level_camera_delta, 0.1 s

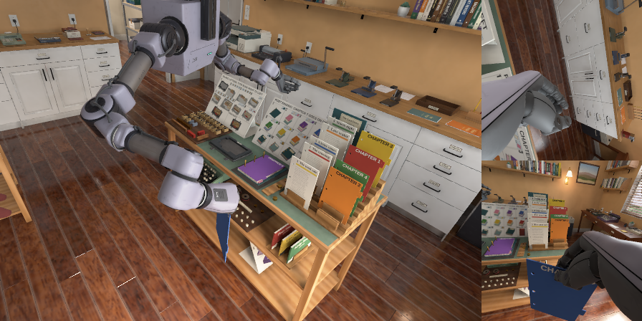R -3 560 608, 2 85 52, 97 -15 21, 0, tips 15 42 124, 21 53 125, 5 53 124, -12 43 56, -28 40 51. L 363 512 1531, 98 19 -8, 9 -75 -66, 13, tips 15 -33 125, 22 -61 125, 5 -60 126, -11 -40 66, -27 -38 59. Base. Camera 867, 5 56 82, 100 -8 0

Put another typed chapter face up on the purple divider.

R499500500500500500500t504524489i499486494m500489494r500499500l500499501 L499500500500500500500t500500500i500501500m500500500r500500499l500500500 B471490428
